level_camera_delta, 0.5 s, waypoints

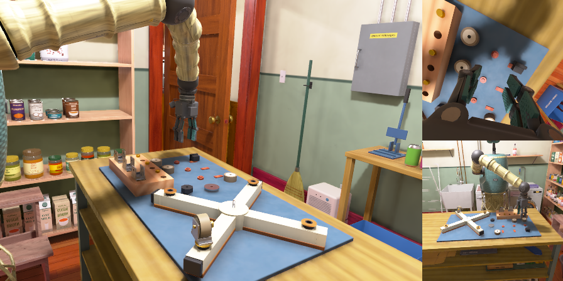R -91 308 1249, -2 100 -1, 76 2 65, 55. Base. Camera 449, 1 25 97, 100 -5 0

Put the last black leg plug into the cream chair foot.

R522554591501515499500
